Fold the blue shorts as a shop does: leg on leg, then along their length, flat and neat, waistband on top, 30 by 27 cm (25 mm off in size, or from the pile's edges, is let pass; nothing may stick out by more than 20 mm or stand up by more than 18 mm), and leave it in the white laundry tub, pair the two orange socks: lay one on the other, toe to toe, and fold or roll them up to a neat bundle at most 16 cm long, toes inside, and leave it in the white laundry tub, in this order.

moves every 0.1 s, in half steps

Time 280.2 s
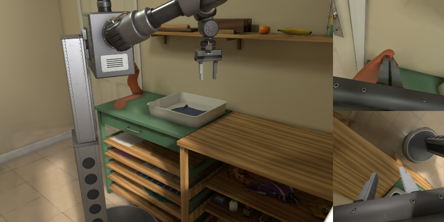C519 R542576568500600500401500488048e535488510 L431610841564544563573492432003e374577737

hold
L502492501
L502484501503500499500
L503478502504500500500
L502476504504502500500
L503472507503502502500
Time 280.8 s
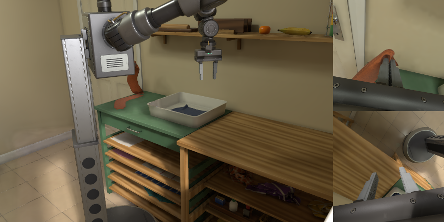C519 R542576568500600500401500488048e535488510 L432607842564543564572494431003e373576737

L505470508505502503500
L505468510506502501500
L504466512506502501500
L503466514506502501500
L505466515506502501500
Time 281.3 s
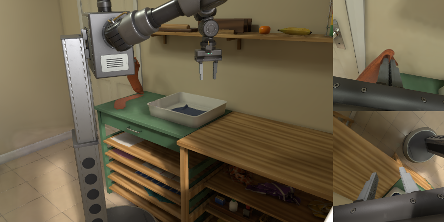C519 R542576568500600500401500488048e535488510 L433599844565541564571498430003e373572739

L506466518506502499500
L504468519506502499500
L502468523506502499500
L500468526504500498500
L500470531502500497500
